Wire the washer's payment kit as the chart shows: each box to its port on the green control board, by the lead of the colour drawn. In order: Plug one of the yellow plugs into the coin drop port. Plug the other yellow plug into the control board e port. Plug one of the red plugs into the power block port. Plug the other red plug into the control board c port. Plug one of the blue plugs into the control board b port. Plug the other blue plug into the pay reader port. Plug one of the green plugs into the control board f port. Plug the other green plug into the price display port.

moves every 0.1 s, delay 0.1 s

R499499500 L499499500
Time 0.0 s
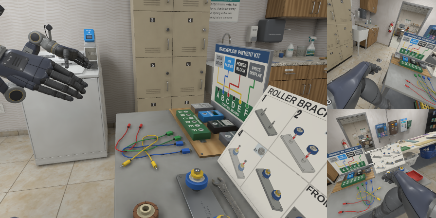C520 R436530384531566569592498460096t515488623i521606624m504606625r487607622l472604602e368568342 L395538520553565446430499429096t515512623i521394624m504394625r487393622l472396602e310571512

Lm500502500
Li498500500m500519499r500511501l500502501
Li496500500m500544485r500542494l502524507
Li495500500m502554462r502563467l506554496
Lm502540457r503550448l507560468
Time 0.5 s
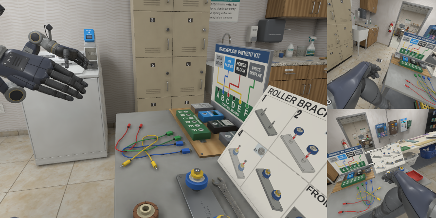C520 R437530384531566569592498460096t515488623i521606624m504606625r487607622l472604602e368568342 L395538520553565446430499429085t515512623i518395624m504429617r487424619l473412608e310571513

Li498500500m502516470l505537455
Ll501510466
Lm500501494l500500486
Lm500501496r500499495l500499494
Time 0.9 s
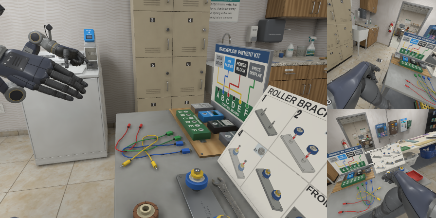C520 R437530384531566569592498460096t515488623i521606624m504606625r487607622l472604602e368568342 L395538520553565446430499429072t515512623i515395624m506456578r490461571l478462564e310571513

Rm500498500 Lm500500497
Ri498500500m500481499r500489501l500498501 Lr500500498
Ri496500500m500456485r500458494l502476507 Lr500500499
Ri495500500m502445462r502437467l506446496
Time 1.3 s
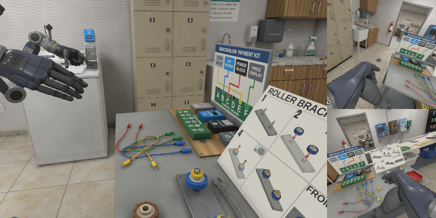C520 R437530384531566569592498460096t515488623i520606624m504593625r487599622l472602604e368568342 L395538520553565446430499429072t515512623i515394624m506456575r490460567l479461560e310571513

Rm502460457r503451448l507440468
Ri498500500m502484470l505463455
Rm501496488l501490466
Rm500499494l500500486
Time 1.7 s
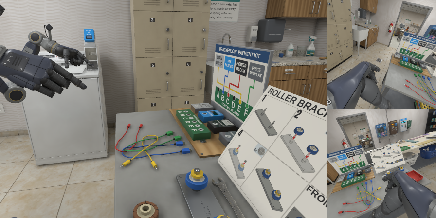C520 R437530384531566569592498460071t515488623i516605624m506544580r490540572l479538570e368568342 L395538520553565446430499429072t515512623i515394624m506456575r490460566l479461560e310571513

Rm500500495r500500495l500501494
Le494499505
Le485495514
Le479492520
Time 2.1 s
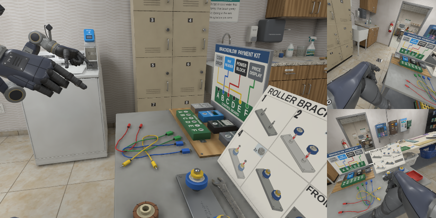C520 R437530384531566569592498460072t515488623i515606624m506544574r490540567l479539560e368568342 L395538520553565446430499429072t515512623i515394624m506456575r490460566l479461560e309571513

Le477489522
Le476487523
Le476485523
Le476482522
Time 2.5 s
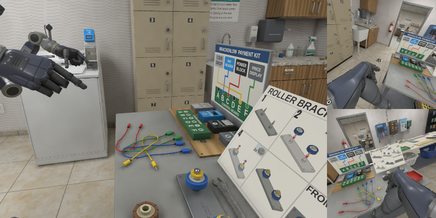C520 R436530384531566569592498460072t515488623i515606624m506544574r490540566l479539560e368568342 L395538520553566446430499429072t515512623i515394624m506456575r490460566l479461560e300566523

Le476479522
Le476476522
Le476472521
Le477469520
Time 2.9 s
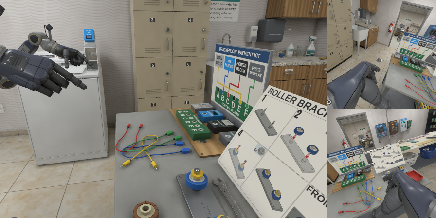C520 R436530384531566569592498460072t515488623i515606624m506544574r490540566l479539560e369568342 L395538520553566446430499429072t515512623i515394624m506456575r490460566l479461560e290557533

Le478466519
Le480463517
Le485467513
hold
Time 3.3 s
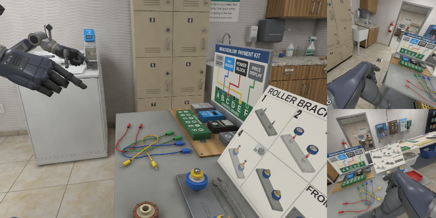C520 R436529384531566569592498460072t515488623i515606624m506544574r490540566l479539560e368568342 L395538520553566446430499429072t515512623i515394624m506456575r490460566l479461560e280542541

hold
hold
L499500499
Re496497492
Re489491480
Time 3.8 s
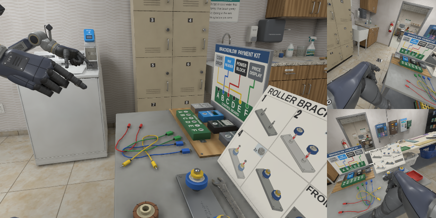C520 R437530384531566568592498460072t515488623i515606624m506544574r490540566l479539560e369568342 L395538520553565446430499429072t515512623i515394624m506456575r490460566l479461560e278538543

Re485485471
Re483481469
Re482478469
Re482475470
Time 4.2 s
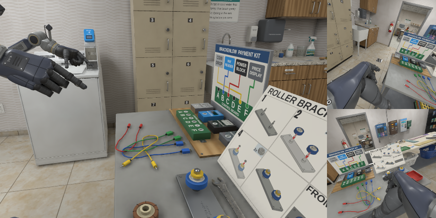C520 R436530384531566568592498460072t515488623i515606624m506544574r490540566l479539560e362562331 L395538520553565446430499429072t515512623i515394624m506456575r490460566l479461560e278538543

Re482472470
Re482468472
Re481466473
Re482462476
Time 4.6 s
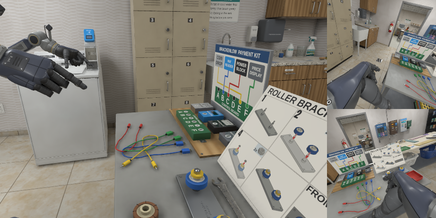C520 R437530384531566568592498460072t515488623i515606624m506544574r490540566l479539560e354550319 L395538520553565446430499429072t515512623i515394624m506456575r490460566l479461560e278538543

Re487471484
hold
hold
hold
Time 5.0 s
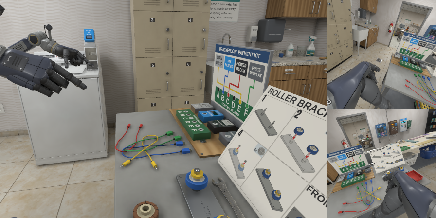C520 R436530384531566568592498460072t515488623i515606624m506544574r490540566l479539560e349538312 L395538520553565446430499429072t515512623i515394624m506456575r490460566l479461560e278538543

hold
hold
B502502496
B506507487
B511514476
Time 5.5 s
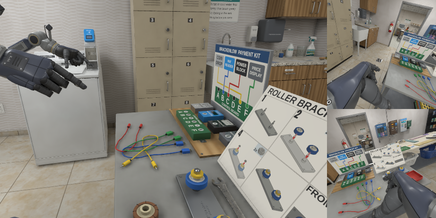C520 R436530384531566568592498460072t515488623i515606624m506544574r490540566l479539560e348538312 L395538520553565446429499429072t515512623i515394624m506456575r490460566l479461560e279538543

B515520465
B520525456
B524529447
R499500500 B528533439
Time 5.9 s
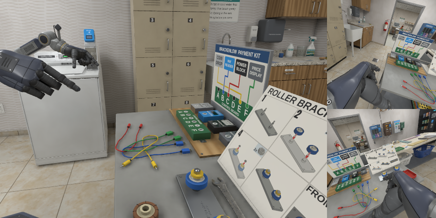C520 R434530380538566565587498451072t515488623i515606624m506544574r490540566l479539560e340538317 L407538519548565441423499437072t515512623i515394624m506456575r490460566l479461560e293538554

B531536433
B534539428
B536540424
B537541422
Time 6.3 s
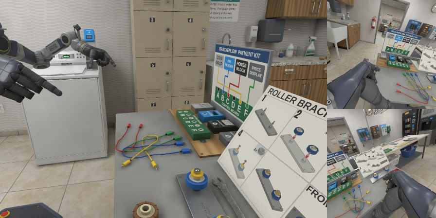C520 R429530373550566556576498434072t515488623i515606624m506544574r490540566l479539560e323539330 L430538515535565433412499453072t515512623i515394624m506456575r490460566l479461560e326538572

B536542421
B536541422
B535540425
B533538430
